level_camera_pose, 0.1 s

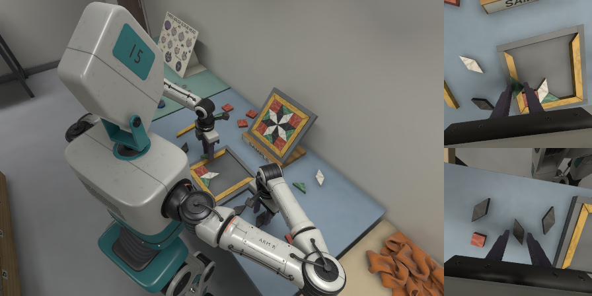R 131 880 457, 0 100 0, -58 0 81, 48. L -77 861 747, 0 100 0, 50 0 -87, 33. Camera 927, -2 74 67, 100 2 0
R533720364500600500442500581048 L481715437500600500550500413033

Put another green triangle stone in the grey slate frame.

L483717433500600500555500417028
